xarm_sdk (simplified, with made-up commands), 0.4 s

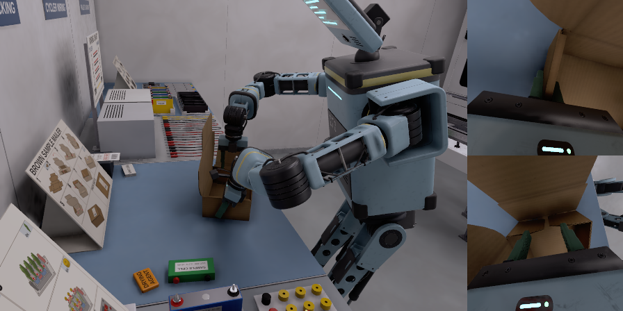R 440 -126 88, 1 -1 -100, -100 1 -1, 59. L 467 108 22, 40 -1 -92, -2 -100 0, 10. Base. Camera 414 1043 647, 2 -92 -40, -100 -4 5
right.set_servo_cartesian([440.2, -126.1, 88.4, -179.7, -0.4, -90.7])
right.set_gripper_position(457)
left.set_servo_cartesian([466.6, 108.5, 22.0, -179.8, -23.6, -1.5])
left.set_gripper_position(75)
base.move(0.0, 0.0, 0.0)

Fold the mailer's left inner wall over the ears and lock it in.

right.set_servo_cartesian([439.8, -127.0, 79.7, -180.0, -0.4, -90.5])
right.set_gripper_position(466)
left.set_servo_cartesian([468.5, 108.8, 18.7, -179.8, -25.6, -1.5])
left.set_gripper_position(65)
